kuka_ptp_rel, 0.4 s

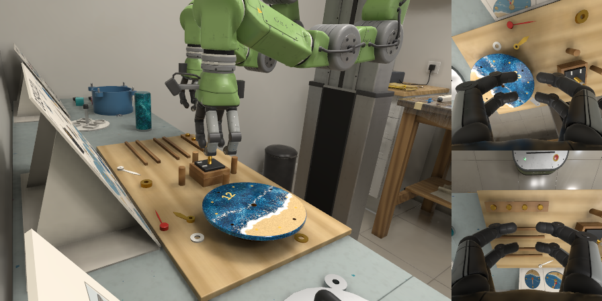R joints -12 -25 74 67 112 157 34, 444 -121 136, 0 0 -100, 0 100 0, 27, tips 18 -22 131, 18 21 131, -18 21 131, -18 -21 131. L joints 1 10 62 35 51 -136 122, 585 209 137, 0 0 -100, -30 -95 0, 27, tips 18 21 131, 18 -21 130, -18 -21 130, -18 21 130. Torso joints 734. Base. Camera 880 661 340, -54 -76 -35, -83 56 6

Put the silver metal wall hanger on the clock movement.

R: PTP_REL {A1 0.03, A2 -0.33, A3 0.18, A4 0.22, A5 -0.03, A6 0.04, A7 -0.07}
R: GRIP(26.7)
L: PTP_REL {A1 0.89, A2 -16.16, A3 13.88, A4 3.97, A5 2.20, A6 -3.11, A7 11.48}
L: GRIP(20.6)
L: SET_thumb({thumb_x 0.0, thumb_y -2.5, thumb_z 0.8})
L: SET_index({index_x 0.0, index_y 2.3, index_z -0.1})
L: SET_middle({middle_x 0.0, middle_y 2.3, middle_z -0.1})
L: SET_ring({ring_x 0.0, ring_y -2.3, ring_z -0.1})
SET_base({forward 0.0, left 0.4, turn_left 0.04})
